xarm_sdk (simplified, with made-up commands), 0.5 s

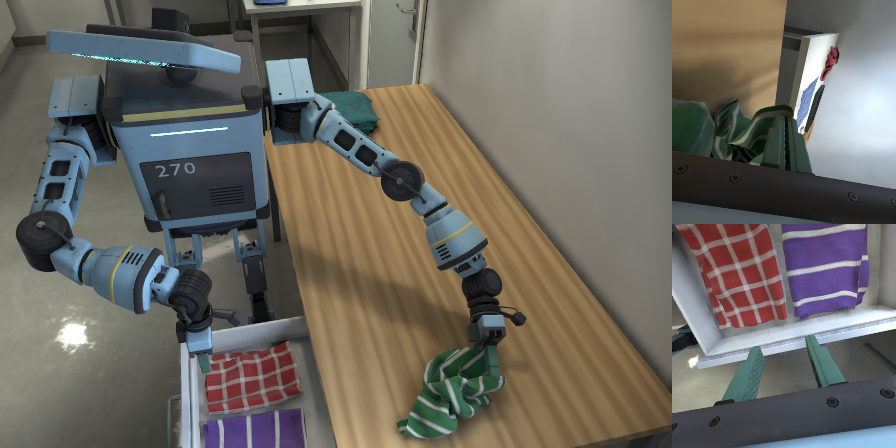R 485 -23 881, 0 0 -100, 100 2 0, 48. L 645 592 865, 90 -17 -41, 40 -8 91, 2. Base. Camera 1283 108 1893, -75 15 -64, 20 98 0
right.set_servo_cartesian([485.0, -22.9, 881.2, -180.0, 0.3, 91.1])
right.set_gripper_position(373)
left.set_servo_cartesian([644.5, 592.1, 865.3, 114.0, -0.3, 79.4])
left.set_gripper_position(14)
base.move(0.0, 0.0, 0.0)

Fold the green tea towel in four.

right.set_servo_cartesian([484.8, -23.0, 880.4, -179.9, 0.2, 91.1])
left.set_servo_cartesian([656.3, 557.2, 909.3, 114.1, 2.2, 82.9])
left.set_gripper_position(0)
